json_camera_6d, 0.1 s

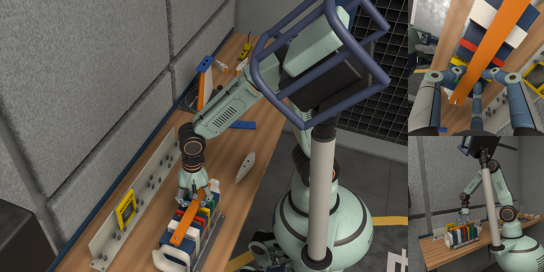R -34 206 1219, 0 78 62, -91 -25 32, 30, tips 0 -28 147, 14 12 143, -17 13 145. Base. Camera 1148, 0 -72 -69
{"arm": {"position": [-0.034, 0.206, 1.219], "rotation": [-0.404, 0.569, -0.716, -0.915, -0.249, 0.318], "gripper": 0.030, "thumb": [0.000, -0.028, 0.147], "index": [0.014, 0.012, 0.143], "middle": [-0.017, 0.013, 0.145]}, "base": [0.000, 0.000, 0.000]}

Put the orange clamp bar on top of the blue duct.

{"arm": {"position": [-0.034, 0.207, 1.220], "rotation": [-0.404, 0.571, -0.715, -0.915, -0.248, 0.319], "gripper": 0.015, "thumb": [0.000, -0.026, 0.146], "index": [0.013, 0.011, 0.143], "middle": [-0.015, 0.011, 0.144]}, "base": [0.000, 0.000, 0.000]}
